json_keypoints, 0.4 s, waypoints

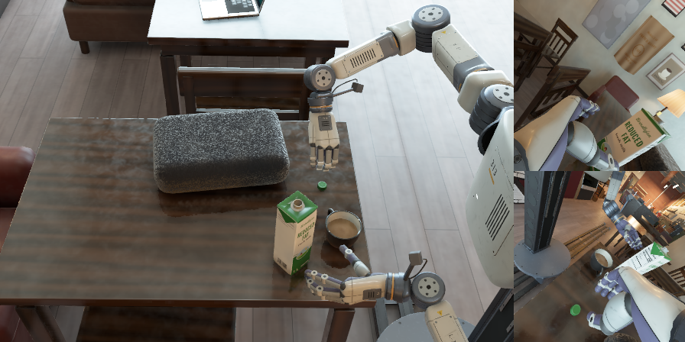R 405 -352 118, 0 0 -100, -14 99 0, 38, tips 15 21 124, 21 73 125, 4 73 125, -13 74 121, -28 76 109. L 436 -4 139, 63 -76 -17, -77 -64 0, 95, tips 15 8 124, 21 -102 125, 4 -102 125, -13 -102 122, -28 -102 104. Camera 625 701 1209, -2 -68 -74, -100 1 2
{"right": {"points": [405.0, -352.2, 238.2, 408.8, -380.6, 118.1, 400.7, -323.6, 118.2], "thumb": [15.3, 20.6, 124.0], "index": [21.1, 73.1, 125.0], "middle": [3.8, 73.3, 125.0], "ring": [-12.6, 73.7, 121.3], "little": [-27.9, 76.0, 109.4]}, "left": {"points": [360.2, 86.7, 159.5, 391.9, -41.0, 139.4, 480.3, 32.9, 139.2], "thumb": [15.3, 8.1, 124.1], "index": [21.0, -102.0, 125.5], "middle": [4.2, -102.3, 125.5], "ring": [-12.9, -102.1, 121.5], "little": [-28.1, -102.1, 103.5]}}

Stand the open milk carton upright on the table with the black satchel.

{"done": true}
